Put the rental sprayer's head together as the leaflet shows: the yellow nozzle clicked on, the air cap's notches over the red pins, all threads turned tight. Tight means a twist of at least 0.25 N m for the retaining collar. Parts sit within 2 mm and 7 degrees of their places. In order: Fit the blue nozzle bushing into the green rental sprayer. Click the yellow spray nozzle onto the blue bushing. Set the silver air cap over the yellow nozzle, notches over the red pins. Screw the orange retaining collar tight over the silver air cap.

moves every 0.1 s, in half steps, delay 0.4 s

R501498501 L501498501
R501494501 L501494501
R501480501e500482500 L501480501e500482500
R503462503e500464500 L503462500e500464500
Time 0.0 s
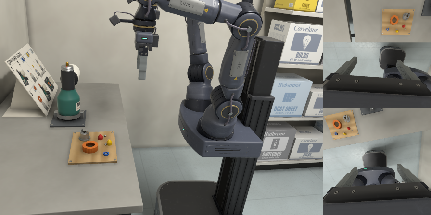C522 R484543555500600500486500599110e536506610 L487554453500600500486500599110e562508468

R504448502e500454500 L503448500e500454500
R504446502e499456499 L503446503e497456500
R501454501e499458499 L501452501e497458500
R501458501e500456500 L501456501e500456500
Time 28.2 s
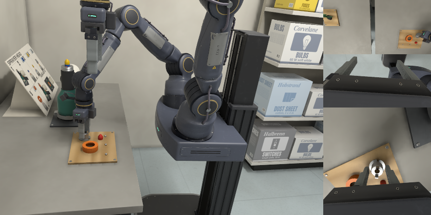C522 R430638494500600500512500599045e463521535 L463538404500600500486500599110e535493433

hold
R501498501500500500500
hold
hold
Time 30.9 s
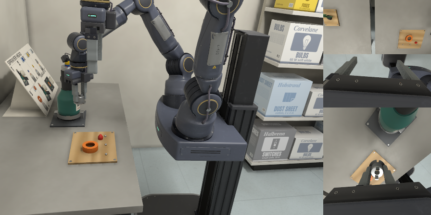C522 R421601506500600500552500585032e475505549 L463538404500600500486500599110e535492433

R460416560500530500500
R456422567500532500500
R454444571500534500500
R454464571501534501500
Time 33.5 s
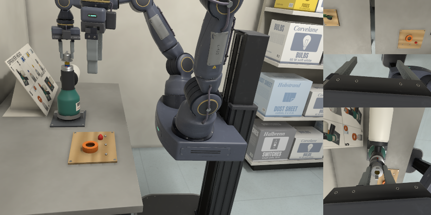C522 R399571538500600500592500540032e474504560 L463538404500600500486500599110e535492433

hold
hold
hold
hold
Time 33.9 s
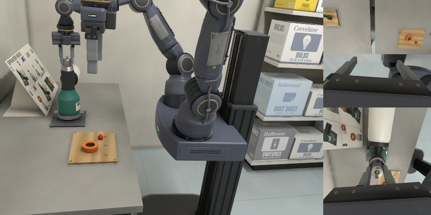C522 R399576539500600500592500539032e474504560 L463538404500600500486500599110e535492433

R503486500500494500500
R501472501500486500500
R501454501499476501500
R503446500499468501500
R506456497500466500500
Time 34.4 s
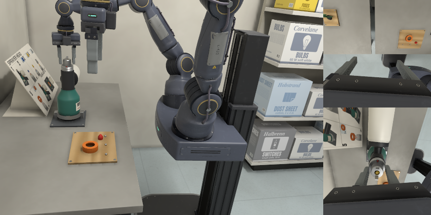C522 R399576539500600500592499540044e473504560 L463538404500600500486500599110e535492433

R509476489500468500503
R517500477500468500500
R526516466500466500505
R532530458500462500500
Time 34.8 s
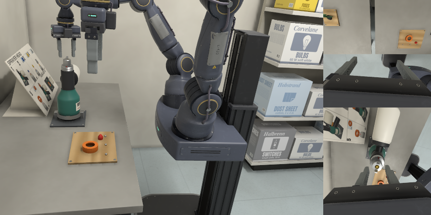C522 R399567538500600500583500556044e474504561 L463538404500600500486500599110e535492433

R532538455500462500500
R532542455500460500500
R532542455500460500504
R532540455500462500500
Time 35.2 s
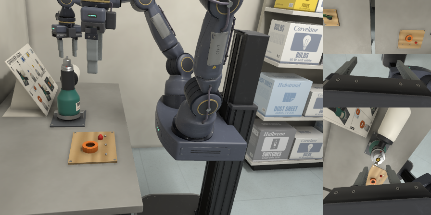C522 R403568533500600500567500574049e476503561 L463538404500600500486500599110e535492433

R533542453500462500503
R532542455500460500500
R532542455499460501500
R532540455499460501500
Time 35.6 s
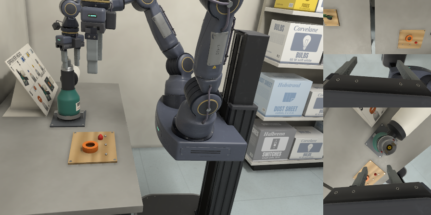C522 R409577523500600500544500590053e477502559 L463538404500600500486500599110e535492433

R533542453500462500504
R532542455500462500500
R530542456500462500500
R530540456499462499500
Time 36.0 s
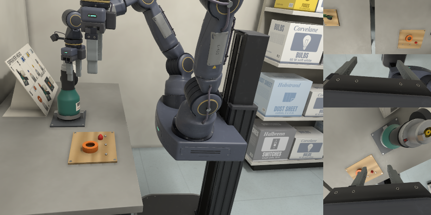C522 R415586514500600500517500598056e477502557 L463538404500600500486500599110e535492433

R532540455500462500505
R533542453500460500500
R533542453500460500500
R532542455499460501500
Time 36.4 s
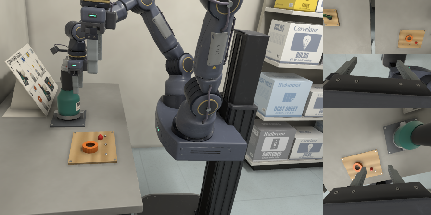C522 R421594504500600500490500599060e475504553 L463538404500600500486500599110e535492433

R530540456499462501504
R535544452499460499500
R533546451499460499500
R535548452500460500500
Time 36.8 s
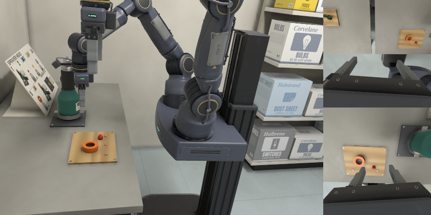C522 R428603494500600501462499593065e473507548 L463538404500600500486500599110e535492433

R533552453499460501505
R530552459500462500500
R524552467500462500500
R515546478499462501500
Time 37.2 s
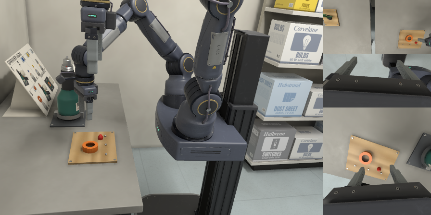C522 R434613484500600500438500578069e470511541 L463538404500600500486500599110e535492433

R512544486499464501500
R506534495500472500500
R504522499500480500500
R501510501
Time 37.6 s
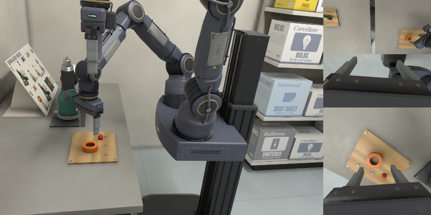C522 R440624476500600501419500558074e467517534 L463538404500600500486500599110e535492433

hold
hold
hold
hold
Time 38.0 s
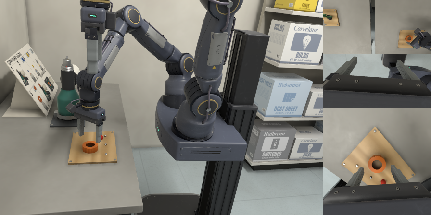C522 R441630474500600500409500542074e464522531 L463538404500600500486500599110e535492433

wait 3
R501512501
R501528501
R503540503
R501540504
R501534504
R501522501
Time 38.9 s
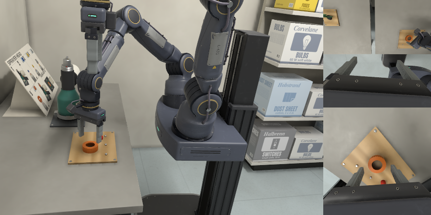C522 R441631474500600500409500542074e464523531 L463538404500600500486500599110e535492433

hold
hold
hold
R501498501499500499479
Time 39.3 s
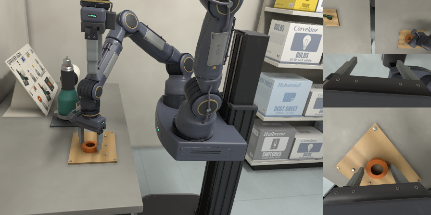C522 R441639475500600500409500542074e462527528 L463538404500600500486500599110e535492433

R501500501
hold
hold
hold
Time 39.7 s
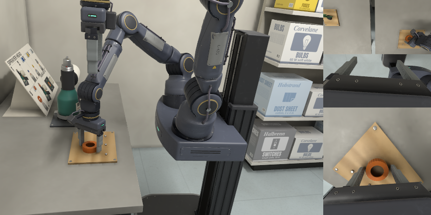C522 R441641474500600500409500542074e462528528 L463538404500600500486500599110e535492433

hold
hold
R500498503500500500493
R500498503500500500504
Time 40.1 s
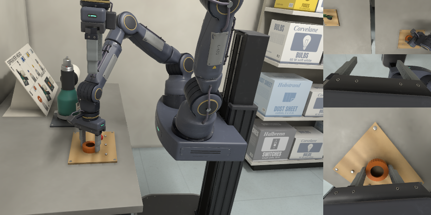C522 R441641474500600500409501542059e462528528 L463538404500600500486500599110e535492433

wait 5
R501486501500492500500e498498510
R501470501500484500500e499490517
R500452503500474500500e500482524
R501440504500466500500
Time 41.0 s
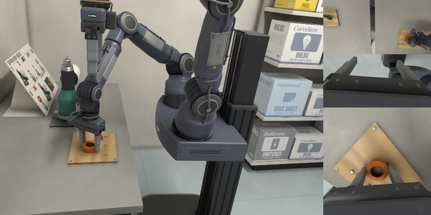C522 R441641475501600500409501542059e462528528 L463538404500600500486500599110e535492433

R498434510500462500500
R494434517500460500500
R486438523500460500500
R483436529500460500500
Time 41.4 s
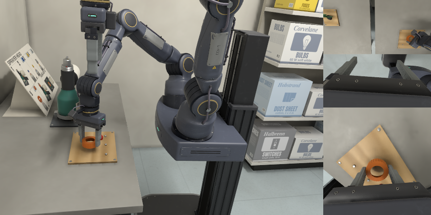C522 R441636475501600500405501533059e462526531 L463538404500600500486500599110e535492433

R480436537500460500500
R477438543500460500500
R474442546500460500500
R472444544500460500500
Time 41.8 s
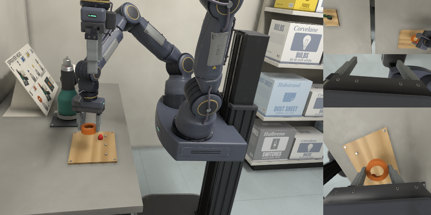C522 R438621478501600500400501502059e462521539 L463538404500600500486500599110e535492433

R472444544500460500500
R474444546500460500500
R474444546500460500500
R474444546500460500500
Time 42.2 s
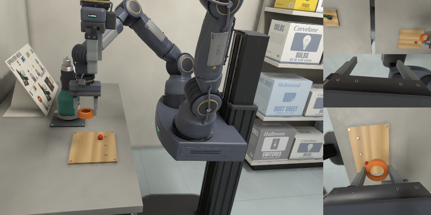C522 R433609486501600500404501473059e463516549 L463538404500600500486500599110e535492433

R475446544500460500500
R474444546501460501500
R474444546500460500500
R474446546500460500500
